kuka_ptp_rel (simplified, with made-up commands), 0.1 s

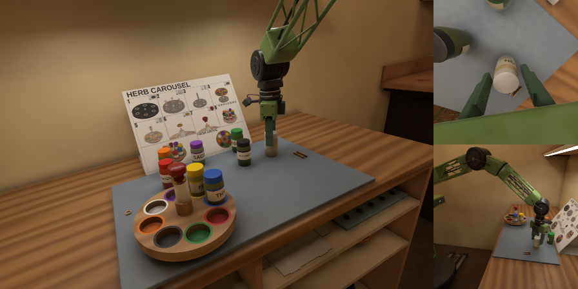R joints 10 67 61 0 52 -55, 1086 -188 67, 0 0 -100, 71 -71 0, 58. Torso joints 816. Base. Camera 512 258 372, 84 -37 -39, -44 -89 -11

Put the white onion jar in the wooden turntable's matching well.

PTP_REL {A1 -0.02, A2 -0.15, A3 0.29, A4 0.00, A5 -0.18, A6 0.02}
